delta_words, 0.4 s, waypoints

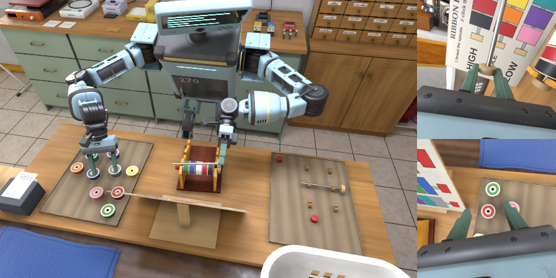R -370 783 583, 8 87 -50, -99 0 -16, 62. L 43 749 590, -16 40 -90, 0 91 41, 30. Base. Camera 955, 0 73 68, 100 0 0

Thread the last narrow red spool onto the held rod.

R right 9 down 72 away 3 tipleft 1 L down 1 close 30 B500500500
